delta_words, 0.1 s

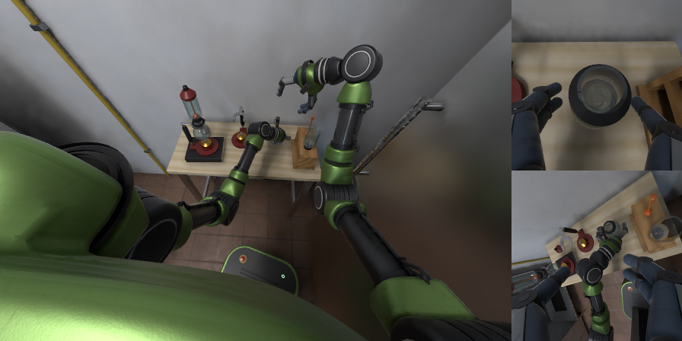R 124 379 518, -26 89 38, 85 40 -35, 76, tips 0 -47 146, 12 46 147, -12 46 147. L 113 693 636, 13 78 62, 98 0 -20, 100, tips 0 59 146, 12 -58 147, -12 -58 146. Camera 751, 0 85 52, 100 0 0

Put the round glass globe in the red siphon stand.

R right 0 open 1t500500500i500500500m500500500 L right 1 down 18 away 2 tipaway 0 open 1t500501500i500500500m500500500
